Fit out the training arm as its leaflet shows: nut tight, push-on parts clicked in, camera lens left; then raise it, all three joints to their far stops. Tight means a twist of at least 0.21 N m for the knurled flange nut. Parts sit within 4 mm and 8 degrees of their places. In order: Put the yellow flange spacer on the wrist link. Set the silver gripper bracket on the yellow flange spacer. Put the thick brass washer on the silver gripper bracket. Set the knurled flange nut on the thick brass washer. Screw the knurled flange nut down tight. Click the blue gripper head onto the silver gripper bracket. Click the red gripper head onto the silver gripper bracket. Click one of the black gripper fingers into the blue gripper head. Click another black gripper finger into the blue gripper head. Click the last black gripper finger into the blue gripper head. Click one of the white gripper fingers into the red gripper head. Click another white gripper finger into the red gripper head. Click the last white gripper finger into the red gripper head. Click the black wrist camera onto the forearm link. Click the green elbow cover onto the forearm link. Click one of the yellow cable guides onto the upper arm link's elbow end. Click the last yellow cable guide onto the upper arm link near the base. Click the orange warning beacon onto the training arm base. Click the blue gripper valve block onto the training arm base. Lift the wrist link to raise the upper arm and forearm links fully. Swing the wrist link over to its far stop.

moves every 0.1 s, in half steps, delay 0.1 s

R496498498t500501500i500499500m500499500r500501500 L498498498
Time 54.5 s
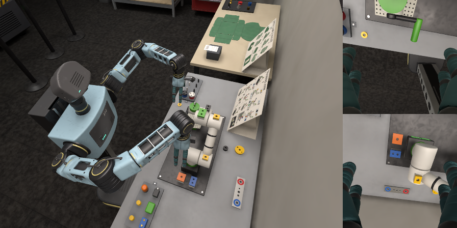C553 R501697345500600500520500598112t519434631i519566631m481566631r481434631e437655304 L498710446500600500480500402112t519566631i519434631m481434631r481566631e442667496

R496488498t500512500i500488500m500488500r500512500
R496474498
R498452498t500511500i500489500m500489500r500511500
R496434500t500510499i500490499m500490499r500510499
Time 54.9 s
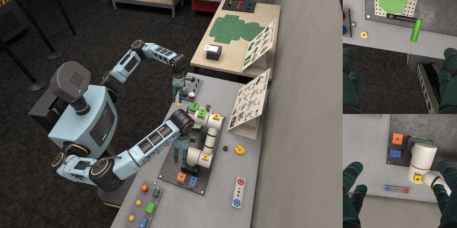C553 R501694345500600500520500598095t519445631i519556632m481556632r481444632e437654304 L499709446499600500480500402112t519566631i519434631m481434631r481566631e442667496

R496430500t500511500i500490500m500490500r500510500
R496438500t500511500i500489500m500489500r500511500
R496458498t500511500i500489500m500489500r500511500
Rt500505500i500491500m500491500r500509500
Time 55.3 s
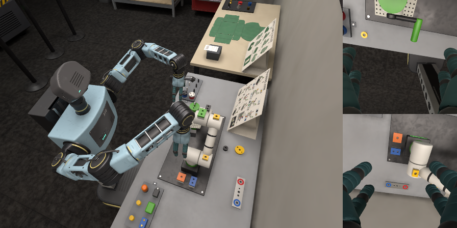C553 R501684346500600500520500598075t519455631i519547631m481547631r481453631e437651309 L499709446499600500480500402112t519566631i519434631m481434631r481566631e442667496

Rt500505500i500496500m500496500r500504500
Rt500501500
Rt500510498i500486498m500486498r500514498
Rt500502500i500497500m500497500r500503500
Rt500511498i500482497m500482497r500518497
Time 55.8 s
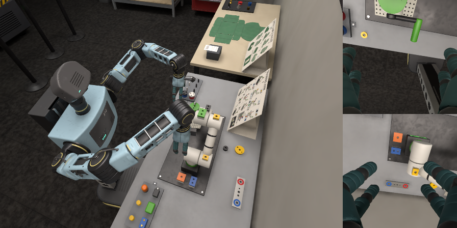C553 R501682345500600500520500598058t519463631i519538631m481538631r481462631e437650310 L499709446499600500480500402112t519566631i519434631m481434631r481566631e442667496

Rt500496501i500505500m500505500r500495500
R496498498i500505500m500505500r500495500
R494498496
hold
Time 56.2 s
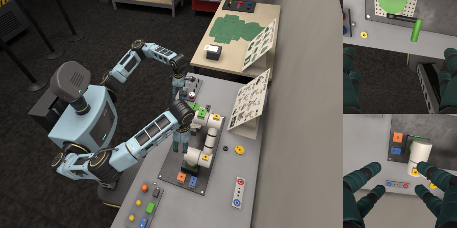C553 R501682345500600500520500598050t519466631i519532631m481532631r481468631e437650310 L499709446499600500480500402112t519566631i519434631m481434631r481566631e442667496

hold
hold
hold
B503501503
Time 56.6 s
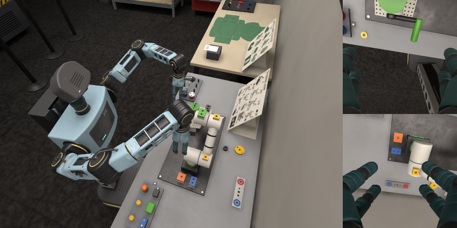C553 R501682345500600500520500598057t519463631i519536631m481536631r481464631e437650309 L499709446499600500480500402112t519566631i519434631m481434631r481566631e442667496

B509504511
B518509521
B527514532
B534518541
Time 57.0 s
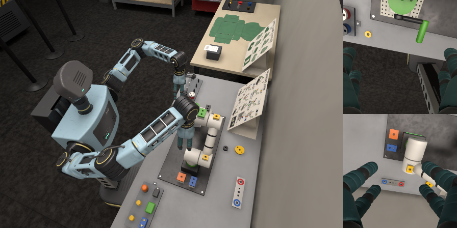C553 R507681351500600500516500599057t519463631i519536631m481536631r481463631e443650313 L501709452500600500484500401112t519566631i519434631m481434631r481566631e443667499

B540522549
B546525555
L494498502 B549527560
B551528562
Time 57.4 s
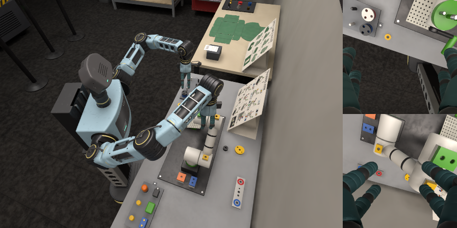C553 R532682379500600500500500600057t519463631i519536631m481536631r481463631e472650329 L510709478499600500500500400112t519566631i519434631m481434631r481566631e445667514

B551528562
B550528561
B547526557
B543523552
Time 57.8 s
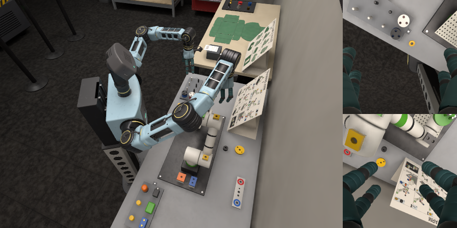C553 R554682417500600500481500598057t519463631i519536631m481536631r481463631e505650357 L515710510499600500518500402112t519566631i519434631m481434631r481566631e443667533

B537520545
B530516536
B522511526
B513506516
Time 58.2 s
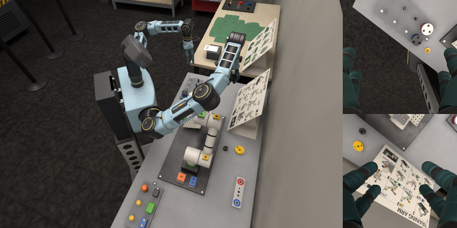C553 R565682446500600499469500595057t519463631i519536631m481536631r481463631e525650380 L514710532500600499531500405112t519566631i519434631m481434631r481566631e440667547

hold
hold
hold
hold
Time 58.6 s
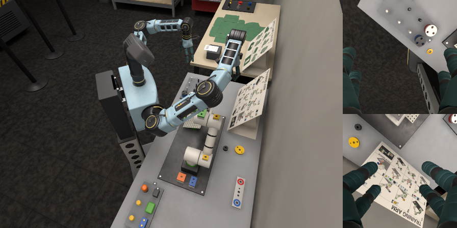C553 R566681448500600500468500595057t519463631i519536631m481537631r481463631e529650385 L513709534500600500532500405112t519566631i519434631m481434631r481566631e439667550

hold
hold
hold
hold
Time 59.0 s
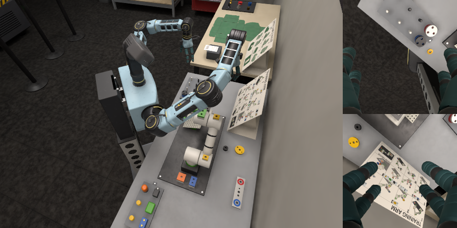C553 R566682449500600500468500595057t519463631i519537631m481537631r481463631e529650386 L514710535499600499532500405112t519566631i519434631m481434631r481566631e440667550

hold
hold
hold
R505520480500492500500
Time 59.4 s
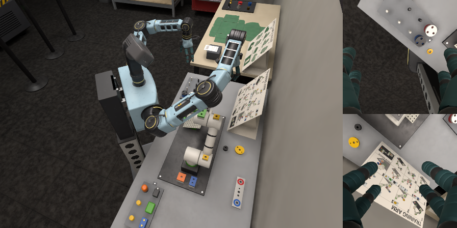C553 R566682449500600500468500595057t519463631i519536631m481537631r481463631e529650386 L513709535500600500532500405112t519566631i519434631m481434631r481566631e440667550

R512540461500482500500
R521564439500468500500
R528578425500460500500
R529586419500454500500
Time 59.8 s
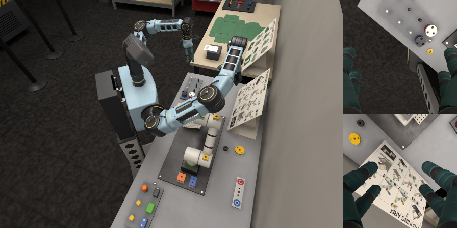C553 R569689443500600500457500590057t519463631i519537631m481537631r481463631e531652380 L513710535500600500532500405112t519566631i519434631m481434631r481566631e440667550

R527586419500452500500
R524584421500450500500
R524580423500450500500
R522578425500452502500
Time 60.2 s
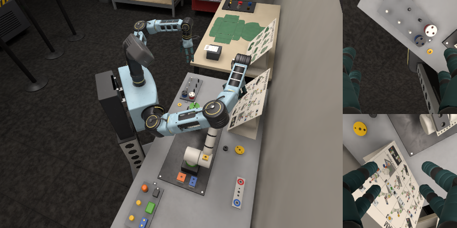C553 R574703430501600500433500574057t519463631i519537631m481537631r481463631e535659365 L514710535500600500532500405112t519566631i519434631m481434631r481566631e439667550

R522578427500452502500
R520576427500452500500
R520576429500452500500
R520576431500450500500
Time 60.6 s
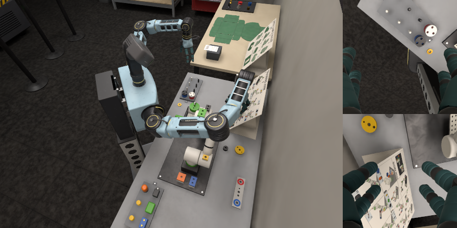C553 R578717418500600500415500553057t519463631i519537631m481537631r481463631e536666355 L514709535500600500532500405112t519566631i519434631m481434631r481566631e439667550

R520576433500450500500
R520578435500452500500
R518580437500452500500
R519584441500452498500
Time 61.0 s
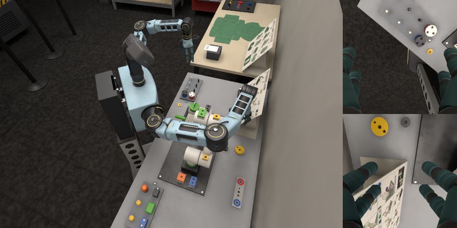C553 R581730407499600500404499526057t519463631i519537631m481537631r481463631e535673347 L514709535500600500532500405112t519566631i519434631m481434631r481566631e439667550

R519586443500452498500e493530476
R519590447500452498500
R519592449500452498500
R521598455498450498500
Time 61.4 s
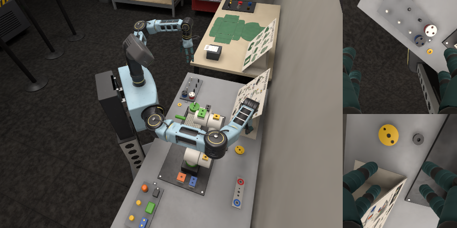C553 R585745397499600500400499498057t519463631i519537631m481537631r481463631e533678342 L514709535500600500532500405112t519566631i519434631m481434631r481566631e440667550

R522604461500450498500
R522612467500450500500
R521616475500452500500
R521612483500458498500
